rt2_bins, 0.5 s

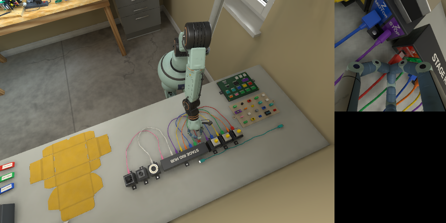R 487 -130 33, 58 -3 -81, 30 -92 25, 0, tips 0 -9 134, 6 3 131, -6 6 134. Base. Camera 705 -377 1019, -42 13 -90, 38 92 -4

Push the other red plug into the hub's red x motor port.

0 136 128 128 128 128 128 246 128 130 127 126 127 126 130 127 126 128 128 128
